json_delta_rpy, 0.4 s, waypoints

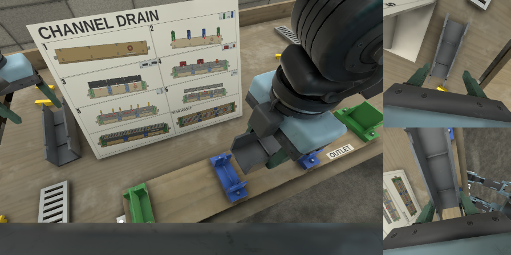R 347 -125 144, 0 -1 -100, -93 -37 0, 56. L 473 376 94, -2 -1 -100, -56 83 1, 79. Base. Head 0 56. Camera 206 0 415, 56 0 -83, 0 -100 0

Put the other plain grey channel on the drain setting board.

{"right": {"position": {"x": 0.5, "y": -0.5, "z": 0.5}, "rotation": {"roll": 0.2, "pitch": -0.1, "yaw": -0.5}, "grip": 0.42}, "left": {"position": {"x": 36.0, "y": 6.0, "z": -12.0}, "rotation": {"roll": 1.1, "pitch": -1.1, "yaw": -5.5}}, "head": {"pan": -0.2, "tilt": 0.0}}
